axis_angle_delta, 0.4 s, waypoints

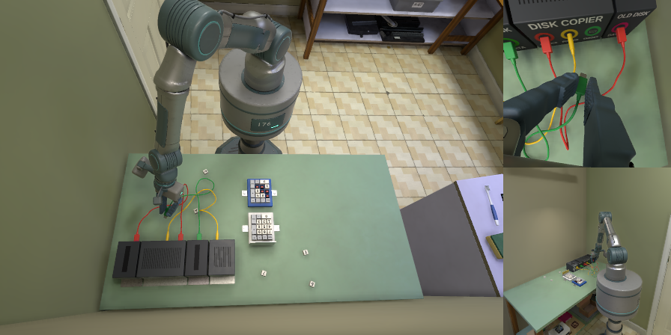R 436 -467 89, 33 -26 -91, -63 -78 -1, 15. Base. Camera 762 -290 1039, -40 16 -90, 25 97 6

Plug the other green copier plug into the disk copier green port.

position: 1.6 -4.2 -2.2; rotation: -0.43 -0.47 0.77 26.7; gripper: 0.0
base: 0.0 0.0 0.0
